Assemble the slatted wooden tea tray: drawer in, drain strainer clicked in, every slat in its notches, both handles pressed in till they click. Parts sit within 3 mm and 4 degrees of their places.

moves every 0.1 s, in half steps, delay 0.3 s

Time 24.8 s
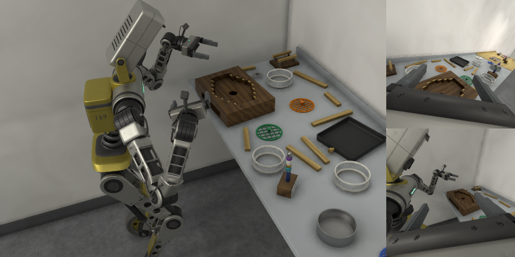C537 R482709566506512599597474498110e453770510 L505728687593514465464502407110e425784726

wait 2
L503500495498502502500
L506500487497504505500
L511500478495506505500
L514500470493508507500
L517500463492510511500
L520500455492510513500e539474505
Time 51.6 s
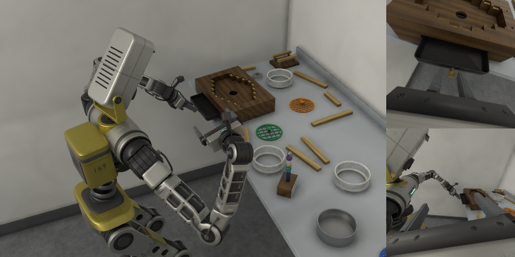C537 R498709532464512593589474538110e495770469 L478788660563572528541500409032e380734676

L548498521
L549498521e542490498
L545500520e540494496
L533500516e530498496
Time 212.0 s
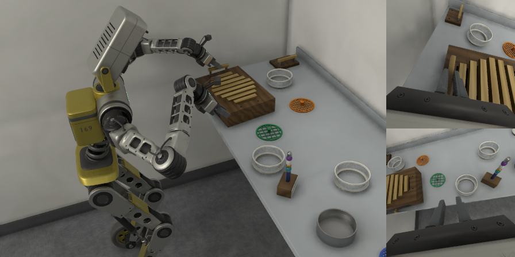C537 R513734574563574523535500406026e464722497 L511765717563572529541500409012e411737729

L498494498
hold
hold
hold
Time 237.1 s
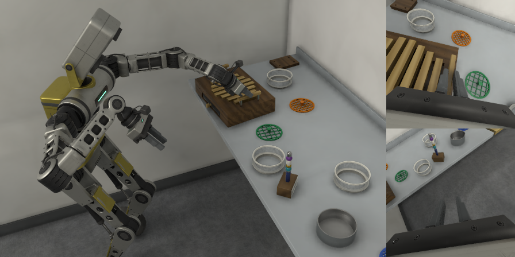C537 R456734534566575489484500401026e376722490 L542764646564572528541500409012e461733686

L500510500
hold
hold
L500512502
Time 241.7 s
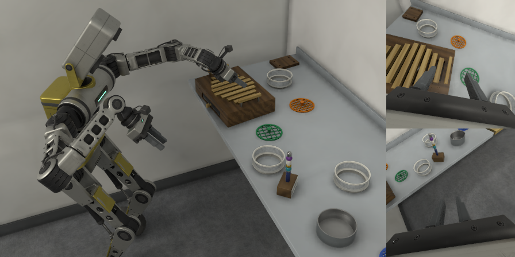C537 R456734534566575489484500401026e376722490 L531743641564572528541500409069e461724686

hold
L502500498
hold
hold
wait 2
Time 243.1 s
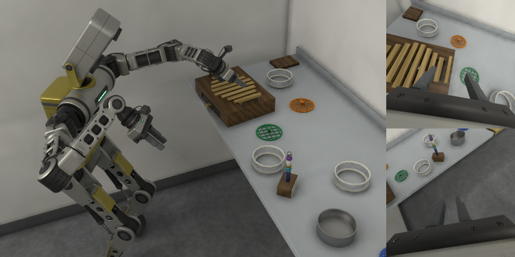C537 R456734534566574489484500401026e376722490 L531743641563572529541500409069e461724685

done
